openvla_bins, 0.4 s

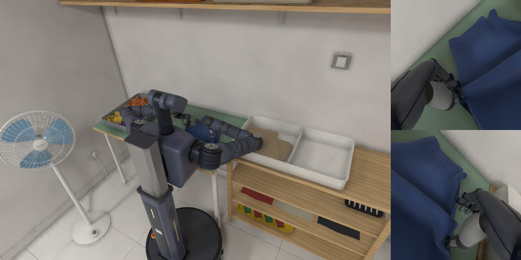R 138 41 1716, 9 79 61, 43 -58 69, 62, tips 15 8 124, 21 85 125, 4 85 125, -13 86 122, -28 88 109. L -55 -29 1810, 10 78 61, -55 56 -62, 0, tips 15 -36 124, 21 -50 126, 5 -49 126, -13 -47 122, -27 -49 109. Base. Camera 1880, -9 -79 -60

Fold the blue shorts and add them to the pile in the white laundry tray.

127 134 133 128 128 128 166 128 128 128 128 128 128 128 128 128 128 128 128 128 128 128 128 128 128 128 128 128 0 128 128 128 128 128 128 128 128 128 128 128 128 128 128 128 128 128 128
